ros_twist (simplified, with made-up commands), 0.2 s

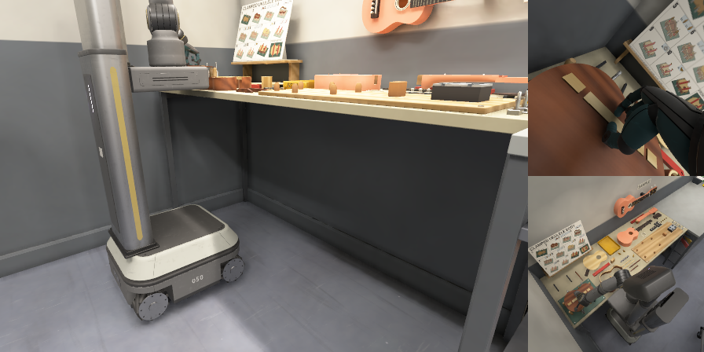R 328 339 896, 4 1 -100, 100 -1 4, 5, tips 15 28 90, 15 54 92, 5 37 53. Base. Camera -416 -1181 877, 58 75 -32, 79 -62 -1

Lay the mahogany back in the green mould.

twist: {linear: {x: 0.001, y: 0.000, z: -0.067}, angular: {x: 0.00, y: 0.00, z: 0.00}}
gripper: {position: 0.000}
thumb: {thumb_x: 0.000, thumb_y: 0.000, thumb_z: 0.000}
index: {index_x: 0.000, index_y: 0.000, index_z: 0.000}
middle: {middle_x: 0.000, middle_y: 0.000, middle_z: 0.000}
cmd_vel: {linear: {x: 0.000, y: 0.000}, angular: {z: 0.00}}
